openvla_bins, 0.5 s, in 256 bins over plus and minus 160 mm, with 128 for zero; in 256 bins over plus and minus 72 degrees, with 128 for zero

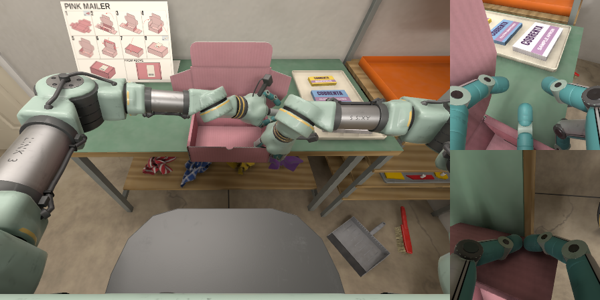R 139 -2 638, -5 28 96, -51 82 -27, 8, tips 0 -12 144, 8 2 143, -13 7 145. L 166 -116 616, 82 -3 57, 55 29 -78, 35, tips 0 30 147, 26 -14 146, -15 -9 144. Base. Head 0 52. Camera 526, 0 -61 -79

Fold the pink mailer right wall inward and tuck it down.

128 127 129 128 128 128 22 128 137 123 119 123 120 137 123 119 129 100 93 128 128 128 119 128 128 128 128 128 128 123 124 127 128 128 128 128 128
